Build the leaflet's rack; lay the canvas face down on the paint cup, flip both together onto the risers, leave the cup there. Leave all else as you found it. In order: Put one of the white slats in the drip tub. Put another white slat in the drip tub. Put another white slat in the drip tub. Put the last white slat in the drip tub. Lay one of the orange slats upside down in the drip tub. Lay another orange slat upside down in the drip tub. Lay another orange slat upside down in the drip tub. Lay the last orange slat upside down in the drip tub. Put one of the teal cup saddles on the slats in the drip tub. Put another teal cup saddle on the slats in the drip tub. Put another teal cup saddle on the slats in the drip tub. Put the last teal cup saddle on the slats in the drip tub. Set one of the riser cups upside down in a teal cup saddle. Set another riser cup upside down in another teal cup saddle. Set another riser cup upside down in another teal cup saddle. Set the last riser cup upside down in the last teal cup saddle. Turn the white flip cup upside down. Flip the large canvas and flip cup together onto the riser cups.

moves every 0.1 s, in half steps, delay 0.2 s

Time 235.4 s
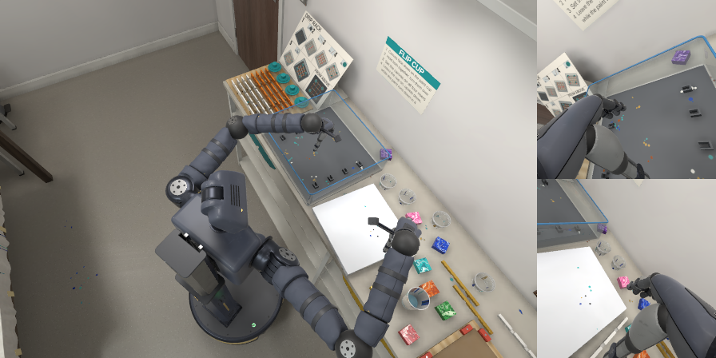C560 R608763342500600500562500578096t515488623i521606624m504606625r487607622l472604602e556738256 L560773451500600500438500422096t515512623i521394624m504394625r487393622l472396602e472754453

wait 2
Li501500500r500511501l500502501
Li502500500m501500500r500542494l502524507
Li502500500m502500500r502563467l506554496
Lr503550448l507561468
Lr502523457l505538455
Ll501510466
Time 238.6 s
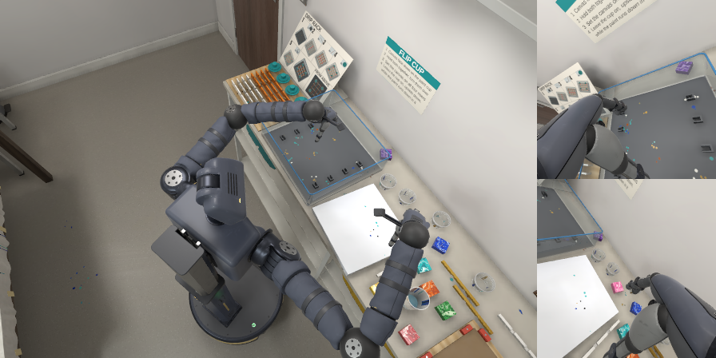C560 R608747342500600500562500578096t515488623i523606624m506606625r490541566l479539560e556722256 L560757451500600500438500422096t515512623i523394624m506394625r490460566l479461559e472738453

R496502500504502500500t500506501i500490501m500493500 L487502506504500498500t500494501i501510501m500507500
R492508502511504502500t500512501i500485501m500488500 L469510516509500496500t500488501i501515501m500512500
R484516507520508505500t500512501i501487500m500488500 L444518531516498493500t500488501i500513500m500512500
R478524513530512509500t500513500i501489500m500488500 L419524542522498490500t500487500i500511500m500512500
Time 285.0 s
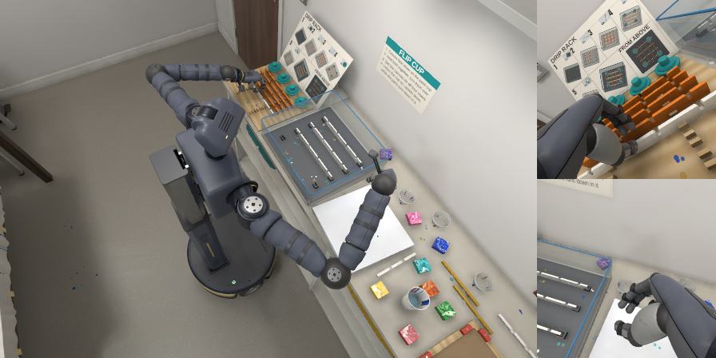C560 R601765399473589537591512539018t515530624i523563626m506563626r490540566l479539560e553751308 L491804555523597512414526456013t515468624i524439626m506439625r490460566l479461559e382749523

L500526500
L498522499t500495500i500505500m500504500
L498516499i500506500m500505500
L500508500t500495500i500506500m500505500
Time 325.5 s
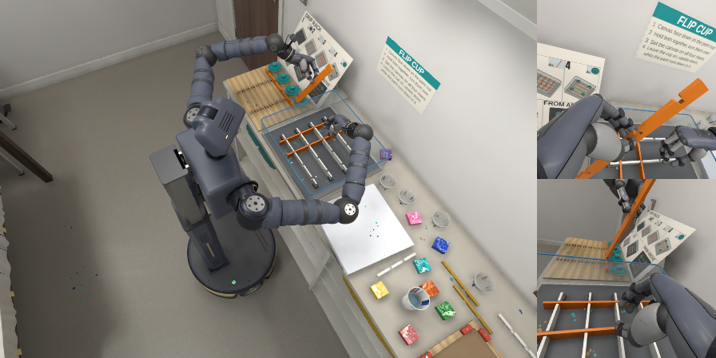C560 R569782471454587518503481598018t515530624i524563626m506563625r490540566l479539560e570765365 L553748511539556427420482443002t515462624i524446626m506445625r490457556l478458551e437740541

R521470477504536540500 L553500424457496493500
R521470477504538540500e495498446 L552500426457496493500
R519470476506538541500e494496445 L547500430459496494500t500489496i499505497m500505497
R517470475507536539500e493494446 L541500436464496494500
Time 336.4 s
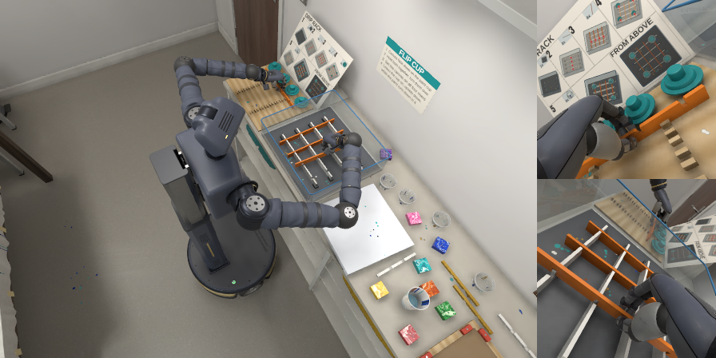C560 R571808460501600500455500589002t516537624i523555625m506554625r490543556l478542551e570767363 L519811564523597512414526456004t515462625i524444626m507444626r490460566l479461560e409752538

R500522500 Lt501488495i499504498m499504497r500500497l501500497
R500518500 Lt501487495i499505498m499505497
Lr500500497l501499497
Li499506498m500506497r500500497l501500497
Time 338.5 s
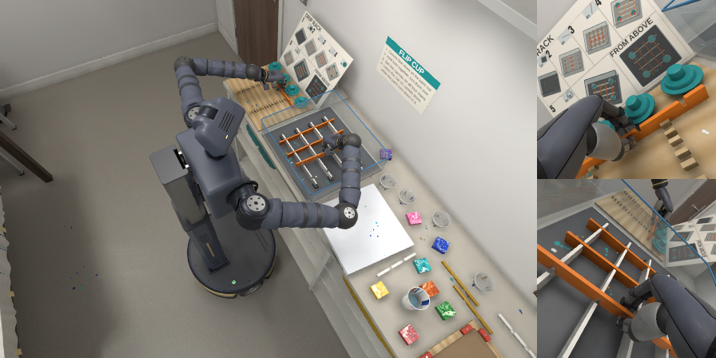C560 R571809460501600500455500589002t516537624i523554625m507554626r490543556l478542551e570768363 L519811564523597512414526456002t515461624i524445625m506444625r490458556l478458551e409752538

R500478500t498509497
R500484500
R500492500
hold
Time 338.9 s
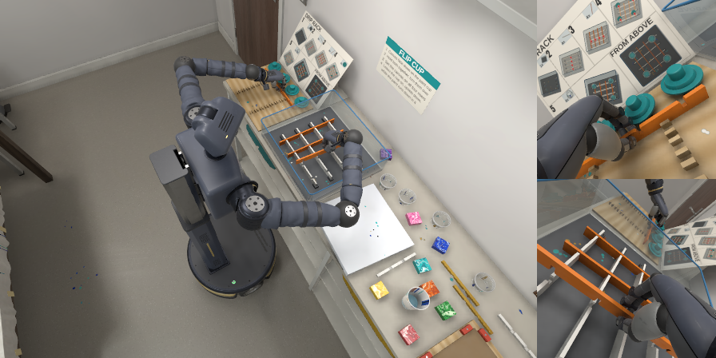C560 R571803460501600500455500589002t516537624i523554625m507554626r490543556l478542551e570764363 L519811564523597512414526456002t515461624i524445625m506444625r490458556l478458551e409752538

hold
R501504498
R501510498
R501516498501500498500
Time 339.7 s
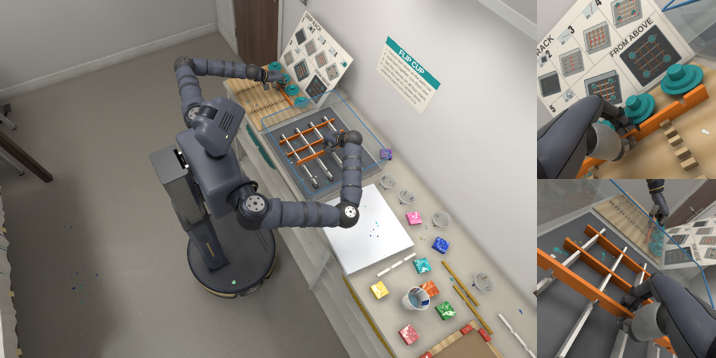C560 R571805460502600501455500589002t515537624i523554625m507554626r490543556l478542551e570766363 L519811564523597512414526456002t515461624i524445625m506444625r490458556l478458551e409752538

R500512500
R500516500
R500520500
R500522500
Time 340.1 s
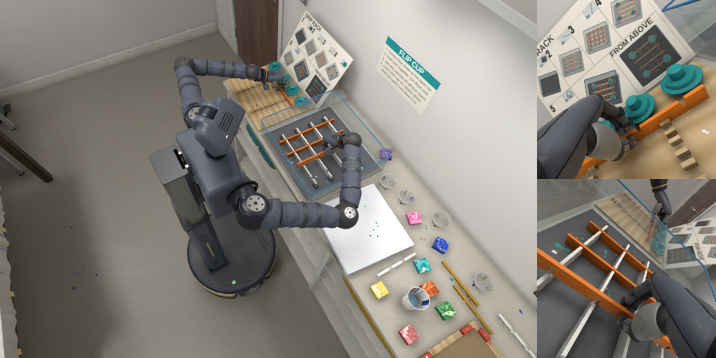C560 R571808460502600501454500589002t515537624i523554625m507554626r490543556l478542551e570767362 L519811564523597512414526456002t515461624i524445625m506444625r490458556l478458551e409752538

R500524500
R500520500
R501512498
R501506498 Lt502488496i498506498r499499499
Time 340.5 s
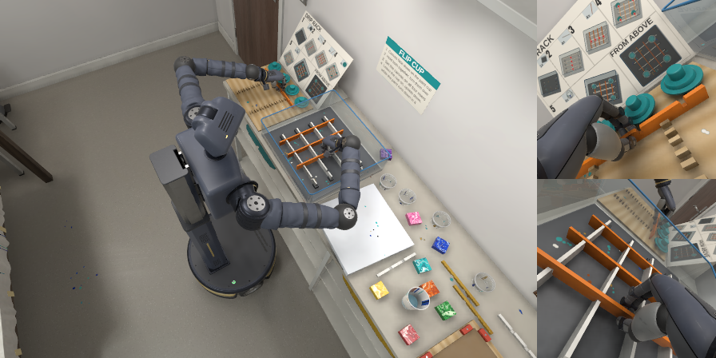C560 R571813460502600501454500589002t515537624i523554625m507554626r490543556l478542551e569770362 L519811564523597512414526456002t515461624i524445625m506444625r490458556l478458551e409752538

Ri500496498m499495497
R500500500
hold
Rt499506498i499497499m500496498
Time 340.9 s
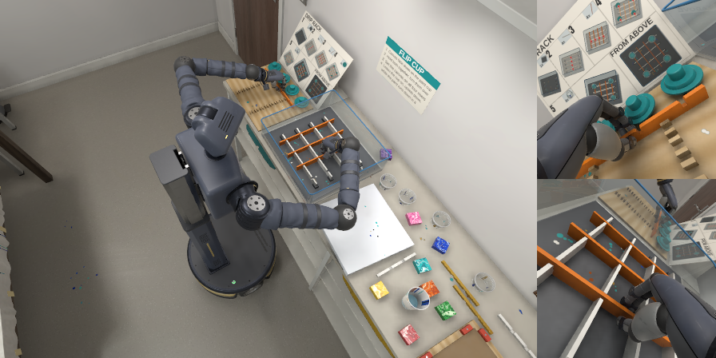C560 R571814460502600501454500589002t515537624i523554625m506554626r490543556l478542551e569771362 L519811564523597512414526456002t515461624i523445625m506444625r490457556l478458551e409752538

Rt500502500i500499500m500499500 L501494498
R500498500t500499500i500501500m500501500 L501486498
Rt500498500i500502500m500502500 L501466498496500500500
R500496500t500497500i500503500m500503500 L502444497491500499500
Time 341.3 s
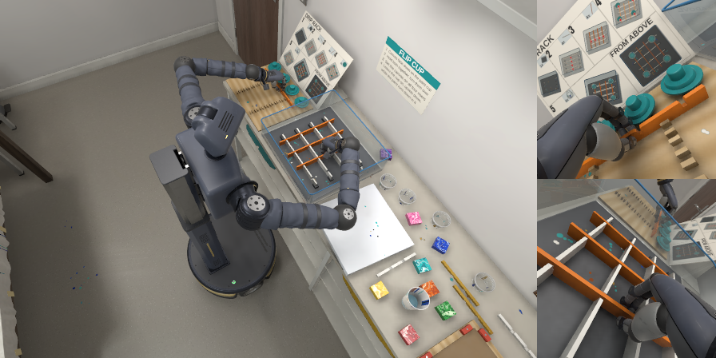C560 R571814460502600501454500589003t515537624i524555625m506554626r490543556l478542551e569771362 L519810564523597512414526456002t515461624i523445625m506444625r490457556l478458551e409752538

Rt500496500i500504500m500504500 L504420493485498498500
Rt500496500i500506500m500507500r500498503l501498502 L506402490480498498500
R499494497r500498506l501497504 L509394485476498497500
R501484498t500498500r500499504l500499504 L516396477473498498500e517478503
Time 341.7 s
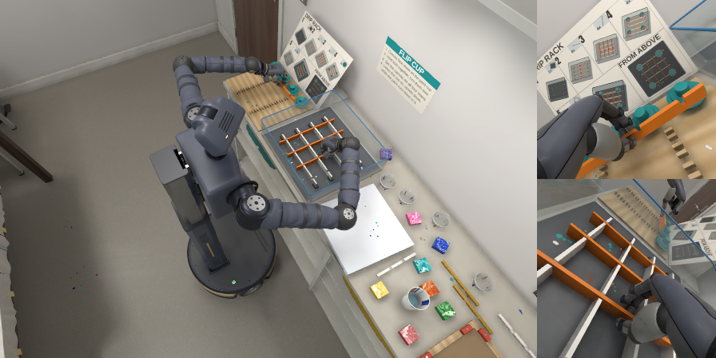C560 R571814460502600501454500589009t515534624i524558625m506558626r490543556l478542551e569770362 L520799563524597505415524453002t515461624i523444625m506445625r490457556l478458551e408750537

R500466500i500502500r500500502l500499503 L526408464469496498500e531472507
R500450500500502500500r500500502e506470501 L538420448465496496500e537472508
R503436499500506504500l500500502e505466499 L546434435464496494500e543474507
R504430498503510511500r500500502l500500502e505470496 L554444425461496495500
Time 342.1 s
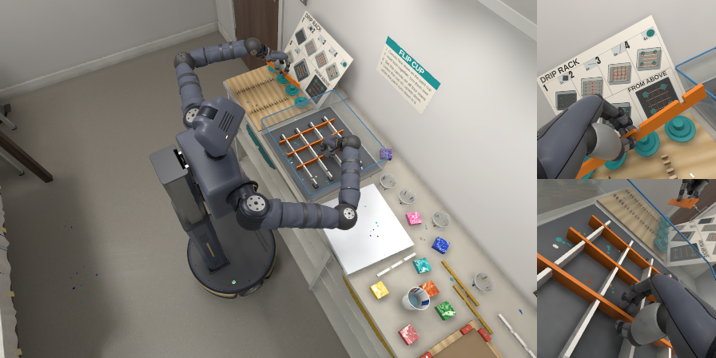C560 R571810460502600501454500589017t515531624i524563625m506563626r490541561l478540555e570769362 L524776557526595486416515448002t515461624i523444625m506445625r490457556l478458551e412746538

R509438496504518521500r500500502 L557448420460496497500
R513450494503526530500r500500502l501500502 L559450417461496495500
R516458493504532535500r500500502 L560452419461494495500
R516464493505536538500 L558452418459494494500
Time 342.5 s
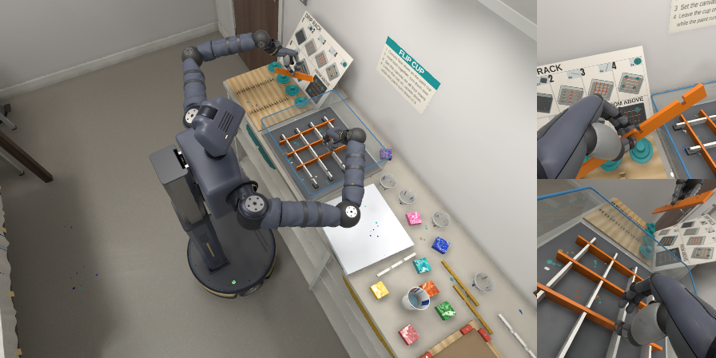C560 R572796460494600502462495592018t515530624i524563625m506563626r490541563l478540557e571762361 L535763540530586460418502442002t515461624i523444625m506445625r490457556l478458551e422740540

R514466492506538541500r500499501l500499501 L557454417459496494500
R514466492506536541500r500499501 L556458419459496494500e549482497
R514468492506536541500 L555470421458496496500e547486496
R514468492506536541500 L553482420458496496500e544496496
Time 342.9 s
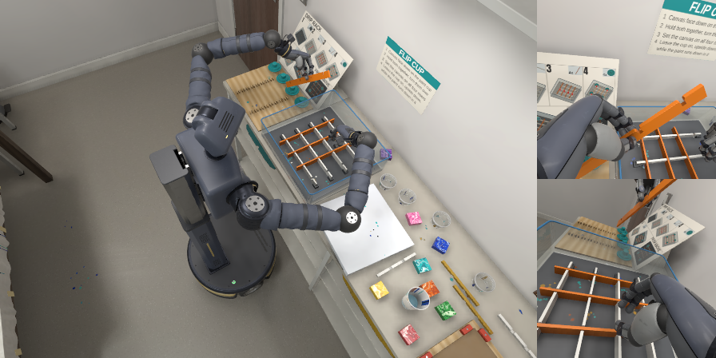C560 R574787459467594511491485598018t515530624i524563625m506563626r490541565l479539559e571764357 L549752521536569437420487441002t515461624i523444625m506445625r490457556l478458551e433736540

R512470491504536540500 L550494420456494495500e542504497
R511468493504536540500 L548498419457494493500e540506496
R512468491507538539500 L547500418457494493500
R511468490507538539500 L546500420456496495500
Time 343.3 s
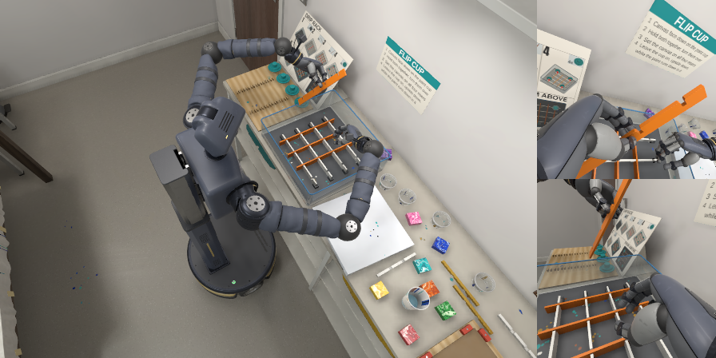C560 R576779457445579527523483596018t515530624i524563625m506563626r490540566l478539560e570765350 L561746502540544420422471445002t515461624i523444625m506445625r490457556l478458551e444735539

R511468490506536541500 L544500426461496495500
R510470492504536540500e491488460 L539500435465496496500
R508470491504536540500e491482460 L529500452474496496500
R508468491506536541500 L516500470485498498500
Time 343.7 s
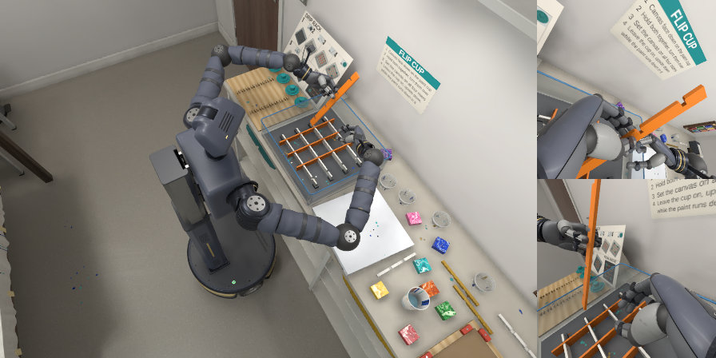C560 R579771456435559548553491584018t515530624i524563625m506563626r490540566l478539560e568766341 L572745484544515412422458453002t515461624i523444625m506445625r490457556l478458551e454737538

R507470492506536541500 L507498485494498499500
R505468491506536541500
R505468491505536538500
R503468495505536538500 L499500502500500500500
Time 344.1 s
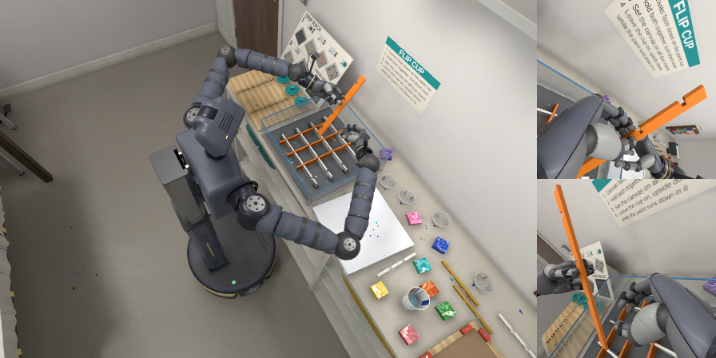C560 R581764455436536568575509566018t515530624i524563625m506563626r490540566l478539560e566762333 L576745477546502411422454458002t515461624i523444625m506445625r490457556l478458551e459737536

R498470503505534538500
R492472514504532535500
R488476521502528532500
R486480524502522527500e506474513 Lt501488496m500505498
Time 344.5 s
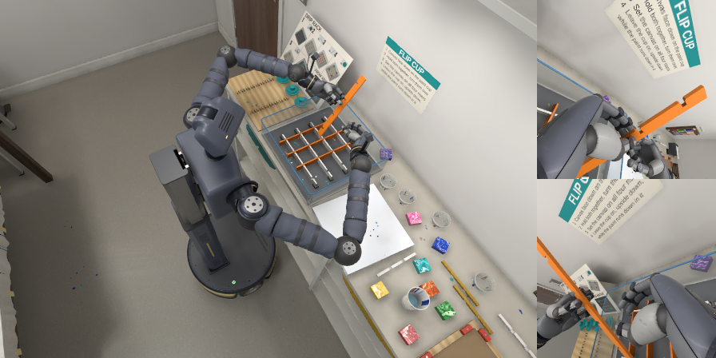C560 R582756455449516585584530545018t515530624i524563625m506563626r490540566l478539560e564754327 L576745477547502412422453458002t515461624i523444625m506445625r490457556l478458551e459737536

R489486519503516518500e506484517
R493490512503510511500e504496512 Le501496498
R497494505
R499498502499502502500
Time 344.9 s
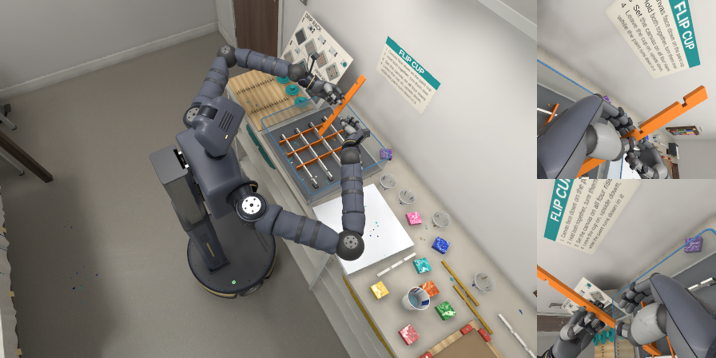C560 R579751460462506593584545531018t515530624i524563625m506563626r490540566l478539560e565748329 L576745477547502412422454458002t515461624i523445625m507444625r490457556l478458551e459737536

L498500499
hold
hold
hold
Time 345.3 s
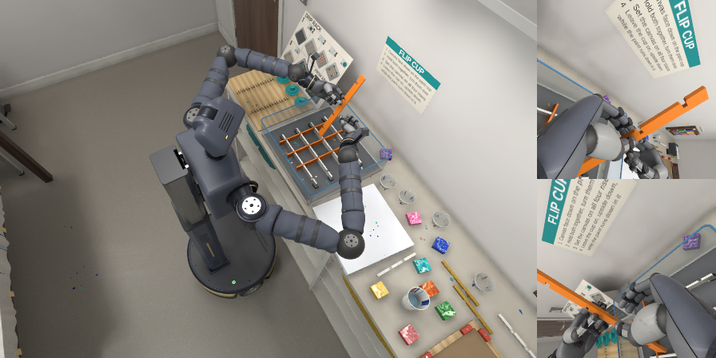C560 R579751461465505593583547529018t515530624i524563625m506563626r490540566l478539560e566748330 L576745477547502412422454458002t515461624i523445625m507444625r490457556l478458551e459736536

L498500499
hold
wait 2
R499500506502500501500
R494500513503500499500
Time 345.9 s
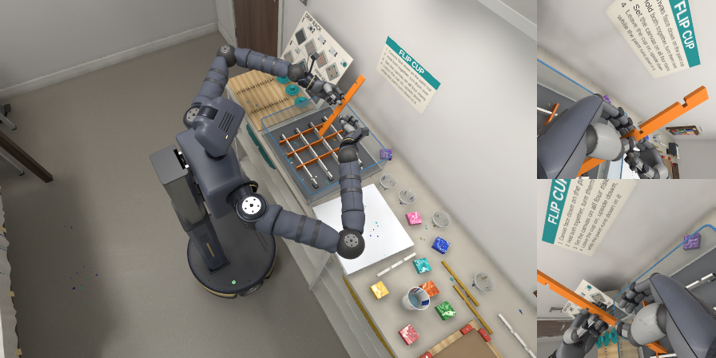C560 R579751461465505593583547529018t515530624i524563625m506563626r490540566l478539560e566748330 L576745477547502412422454458002t515461624i523445625m507444625r490457556l478458551e459736536

R491500523503500499500
R489502531504500500500
R489502531
R489500526503500499500t500504500i500497500m500495499
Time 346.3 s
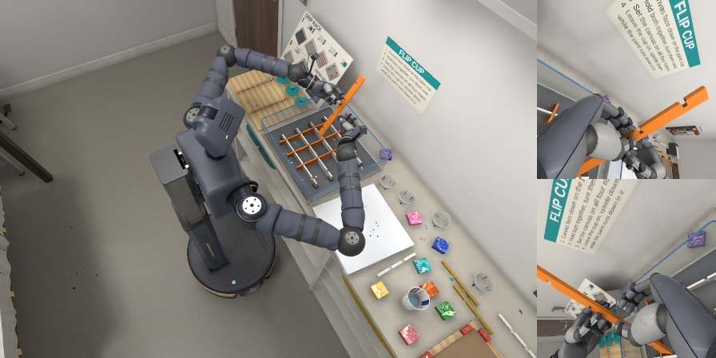C560 R578751464464503593583546530018t515530624i524563625m506563626r490540566l478539560e567749333 L576745477547502412422454458002t515461624i523445625m507444625r490457556l478458551e459736536

R491500518t500505500i500496500
R496500511m500495500 L498498499
Rt500504500i500496500m500496500
Rt500504500i500496500m500496500
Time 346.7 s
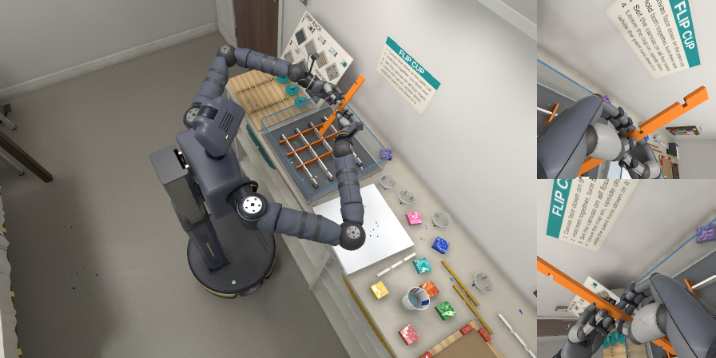C560 R576751470464501593583545531011t515534624i524561625m506559625r490540566l478539560e568751338 L576745477547502412422454458002t515461624i523445625m507444625r490457556l478458551e459736536

Rt500504500i500496500m500495500
Rt500501500i500496500m500495500
R498500499t500499500i500496501m500501500
Ri500495500
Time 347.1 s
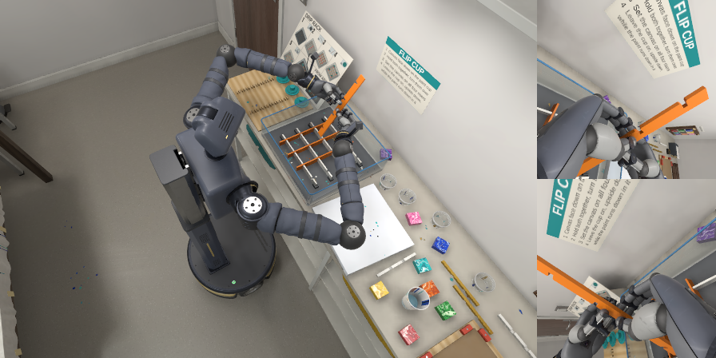C560 R576751470464501593583545531004t515537625i524556625m506555626r490540566l478539560e569751339 L576745477547502412422454458002t515461624i523445625m507444625r490457556l478458551e459736536

Rt500505499i499499499m500497499
Rt500510497i499498498m500494498r500500499l501501499
Rt501514496i498496498m499492498r500500497l501500497
Ri498494498m499493497l501500497
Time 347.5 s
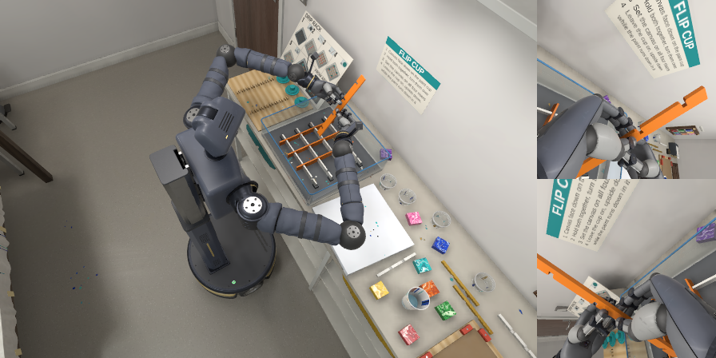C560 R576751470465501593584545531003t515536625i524555626m506555626r490540566l478539560e569752339 L576745477547502412422453458002t515461624i523445625m507445625r490457556l478458551e459736536

R500500500r500500497l501500497 Lt501491497i500505498m499504498
Rt501512496r500500497l501500497 Lt500497499i500502499m500501499
Rr500500497 Lt500501500i500499500m500499500
Rr500500497l500500498 Lt500502500i499498500m500498500
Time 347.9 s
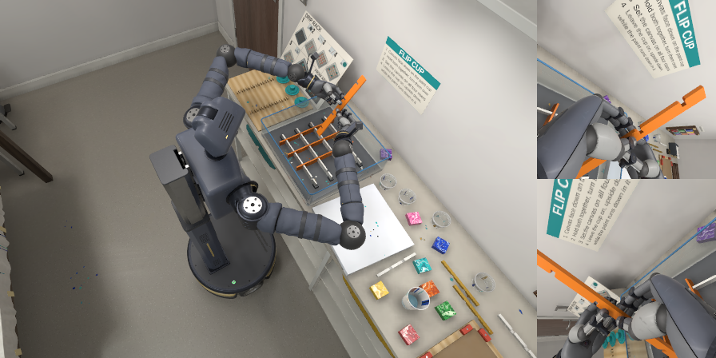C560 R576751470464501593584545531002t515538625i523555626m506554626r490540562l479539556e569752339 L576745477547502412422453458002t515461624i524445625m506445625r490457556l478458551e459736536

Lt500503500i500497500m500496500
Rr500501497l500501498 Lt500504500i500496500m500496500
Lt500506500i500494500m500494500r500502504l500502504
Li500496500r500501504l500501503
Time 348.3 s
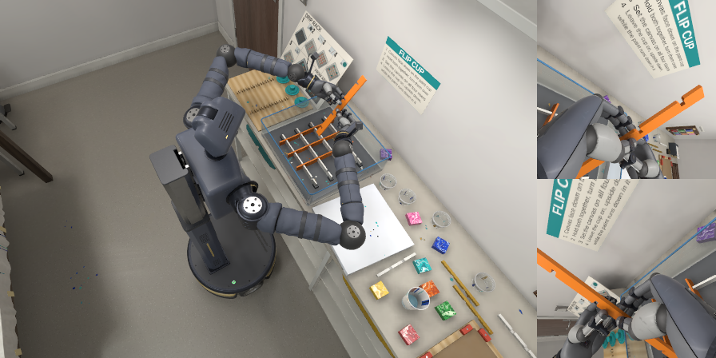C560 R576751470464501593583545531001t515538625i523555626m506554626r491540559l479539554e569752339 L576745477547502412422453458008t515464625i523442625m507441625r490457556l478458551e459736536

Rr499501499l500501499 Lr500502507l501502506
hold
Lr500500504l500500503
Rr500501499l500501499 L499500502r500500502l500500502
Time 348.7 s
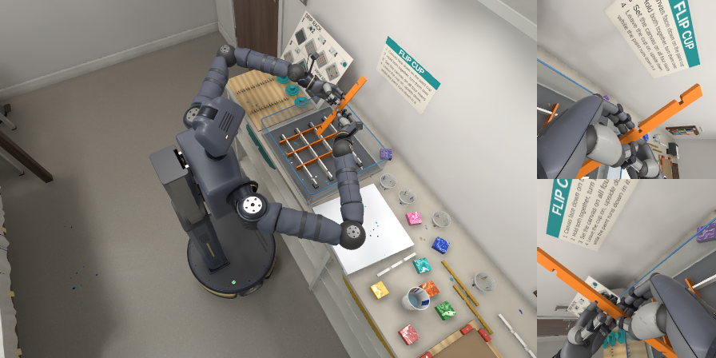C560 R576751470464501593583545531001t515538625i523555626m506554626r490541557l479540552e569752339 L576745477547502412422454458018t515469625i523437625m507437625r490459562l478460556e459736536

L498500503r500500502
L496500507
L492500514t500504500i500496500m500496500r500500502l501500501
L486502527506502501500t500510500i500490500m500491500
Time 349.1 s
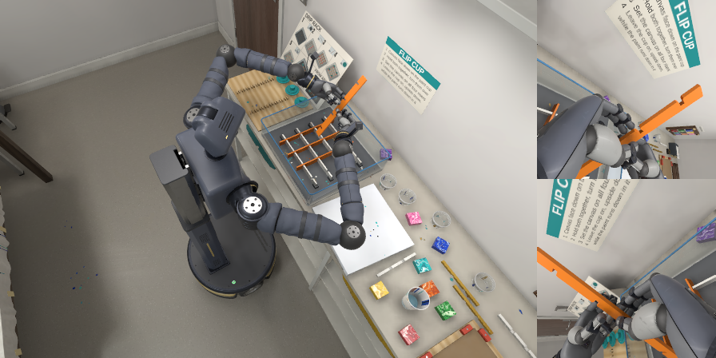C560 R576751470464501593583545531001t515538625i523555626m506554626r490542556l478542551e569752339 L576745477547502412422453458018t515470625i523437625m507436625r490459565l478461559e459736536

L480506537512504503500
R501502498499496495500 L477512547520506505500
R501506494497490489500 L474518552531508507500
R503510490498482480500 L474522552537510508500
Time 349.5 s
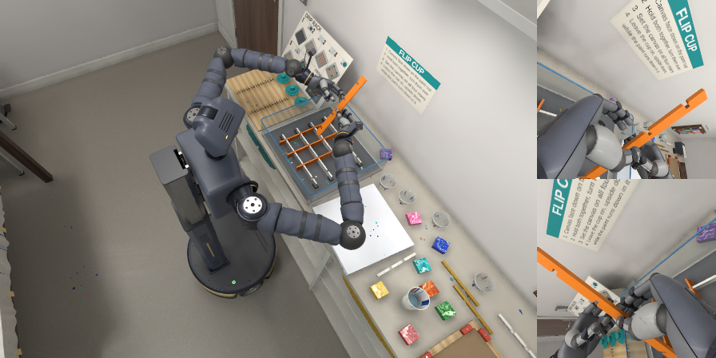C560 R576751470464502593584545531001t515538625i523555626m506554626r490542556l478542551e569752339 L572746484545509411422455456035t515478625i523428625m507428625r490459566l479461559e455739538

R506514487496474472500t500511496r500501500 L475522550539510509500
R508514484496474472500 L478520545537510508500e488484500
R508512486496476472500 L482518538531508507500
R506514487497476470500 L484516535528508508500
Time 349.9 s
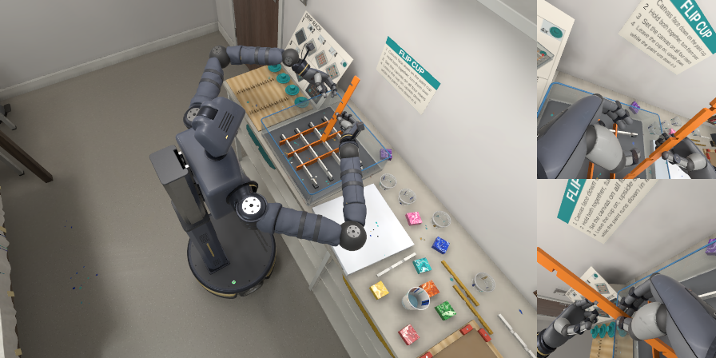C560 R576754467451511587584532543002t515538625i523555626m506554626r490542556l478542551e568747337 L566752495537536414421463450037t515479624i523427625m507427625r490459566l479461559e451740539

R504516486496470467500 L481520540534508509500
R506518483495466462500 L477524547539510509500
R504518481496462460500 L475526550540510510500
R503518483496462460500 L475526550543510510500
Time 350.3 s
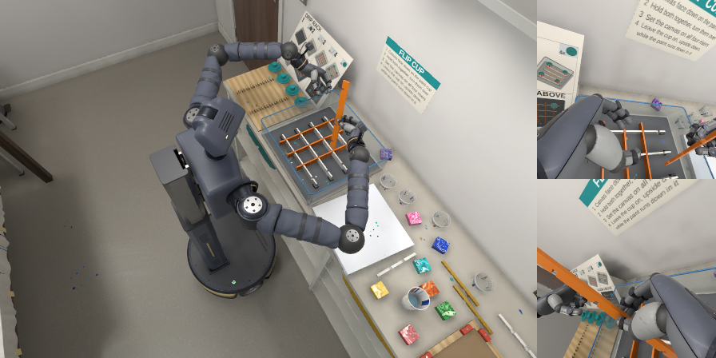C560 R577758464439527575579515560002t515538624i523555626m506554626r490543556l478542551e568753336 L562757505529558424420471447037t515479624i523427625m507427625r490459566l479461559e449737539

R503518483497464458500 L475524550543510510500e492482498
R501518482495464457500 L474526547540510510500e489484498
R501520482494464459500 L474526547541512509500e491488499
R503520483494464459500 L474528547543512510500
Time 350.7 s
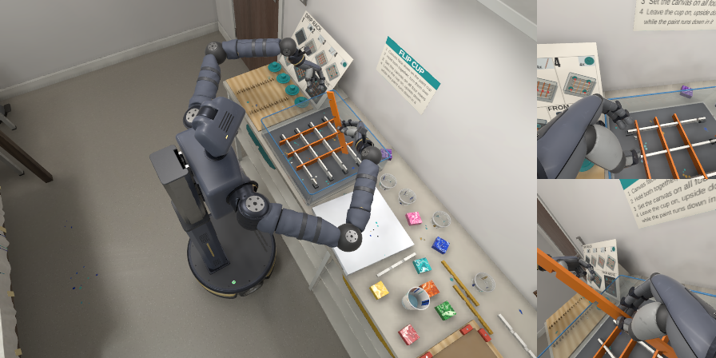C560 R578763459432549555561495579002t515537624i523555626m506554626r490543556l478542551e568761340 L556764517518581445418482446037t515479624i523427625m507427625r490459566l479461559e447734539

R502520485494464459500 L474528547542510511500
R500520484496464460500 L475530546540510510500
R501518482496464460500 L477530547540510508500
R501518482494466459500 L478536545537510508500
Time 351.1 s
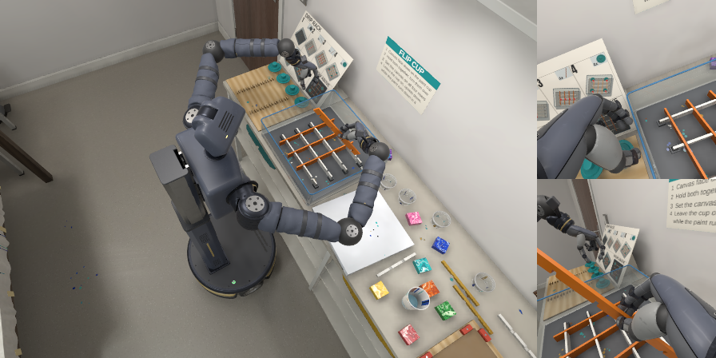C560 R579768455438571534533484593002t515537624i523555626m506553626r490543556l478542551e569761345 L549771528507596472414492449037t515479624i523427625m507427625r490459566l479461559e445732539

R499518483494466459500 L485548537528508508500
R499520483493464461500 L493564531520504505500e501514503
R500522481493464461500 L502574524512502503500e503514502
R498522480496464460500 L509578517
